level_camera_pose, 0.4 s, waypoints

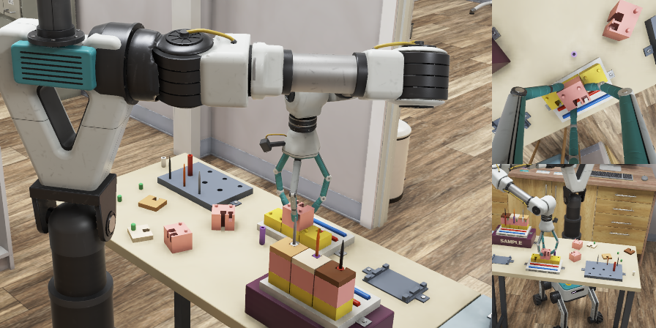R 139 824 1517, 1 100 2, 26 -2 97, 50, tips 0 -30 199, 25 16 199, -30 16 199. Base. Camera 902, 1 42 91, 100 -3 0
R535706629501600502526498597050t500500500i500500500m500500500 B500500500

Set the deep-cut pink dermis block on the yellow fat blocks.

R535706629501600502526498597054t500497500i502502500m498501500
